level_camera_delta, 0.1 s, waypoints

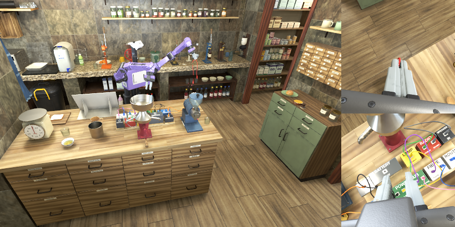R -200 775 1687, -11 84 -53, -98 -1 18, 27. L 300 641 2248, 48 84 -23, -44 1 -90, 2. Base. Camera 1128, 1 53 85, 100 -1 0

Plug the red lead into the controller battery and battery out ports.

R500500500 L488515477502515504498 B500500500
